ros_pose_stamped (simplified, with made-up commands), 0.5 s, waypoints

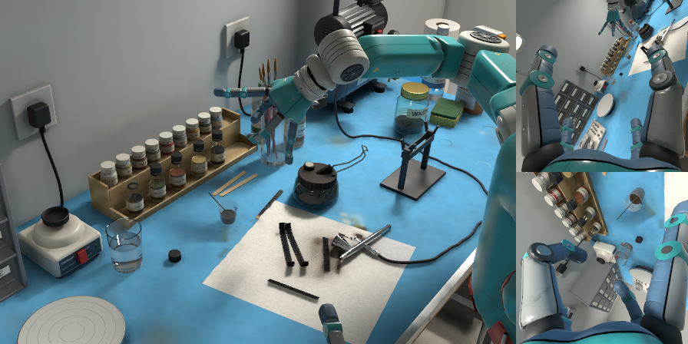R 406 -539 209, 70 -14 -70, 18 98 -1, 49, tips 0 -31 112, 93 0 111, 0 31 112, -92 0 112. L 401 82 293, 12 -99 -7, -99 -11 -10, 126, tips 0 73 123, 73 0 123, 0 -73 123, -73 0 123. Camera 506 482 787, -9 -83 -55, -100 10 2
right_pose: {position: {x: 0.4064, y: -0.5390, z: 0.2093}, orientation: {x: 0.083, y: 0.919, z: -0.039, w: 0.384}}
right_gripper: {position: 0.0493}
right_thumb: {thumb_x: 0.0000, thumb_y: -0.0314, thumb_z: 0.1123}
right_index: {index_x: 0.0929, index_y: 0.0000, index_z: 0.1115}
right_middle: {middle_x: 0.0000, middle_y: 0.0313, middle_z: 0.1124}
right_ring: {ring_x: -0.0923, ring_y: 0.0000, ring_z: 0.1119}
left_pose: {position: {x: 0.4012, y: 0.0822, z: 0.2933}, orientation: {x: 0.522, y: -0.513, z: 0.533, w: 0.425}}
left_gripper: {position: 0.1261}
left_thumb: {thumb_x: 0.0000, thumb_y: 0.0727, thumb_z: 0.1231}
left_index: {index_x: 0.0728, index_y: 0.0000, index_z: 0.1231}
left_middle: {middle_x: 0.0000, middle_y: -0.0728, middle_z: 0.1231}
left_ring: {ring_x: -0.0728, ring_y: 0.0000, ring_z: 0.1231}

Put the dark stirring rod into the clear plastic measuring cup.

finished: true
